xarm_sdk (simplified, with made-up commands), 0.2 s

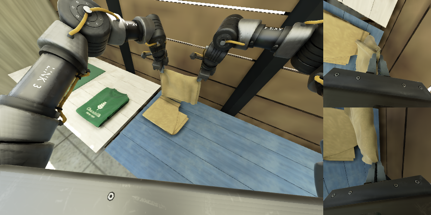R 669 -170 1114, 38 3 -93, 89 -28 36, 4. L 738 54 1114, 39 -12 -91, 87 -27 41, 7. Base. Head 5 52. Camera 126 6 1511, 61 5 -79, 9 -100 0
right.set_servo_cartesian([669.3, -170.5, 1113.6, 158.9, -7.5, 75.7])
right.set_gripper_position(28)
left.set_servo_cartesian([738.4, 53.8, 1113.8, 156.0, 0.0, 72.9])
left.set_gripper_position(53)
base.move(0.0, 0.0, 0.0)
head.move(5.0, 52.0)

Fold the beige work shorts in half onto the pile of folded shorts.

right.set_servo_cartesian([671.1, -169.8, 1112.2, 156.7, -7.3, 71.5])
right.set_gripper_position(0)
left.set_servo_cartesian([755.7, 49.7, 1112.2, 152.8, -0.3, 68.4])
left.set_gripper_position(6)
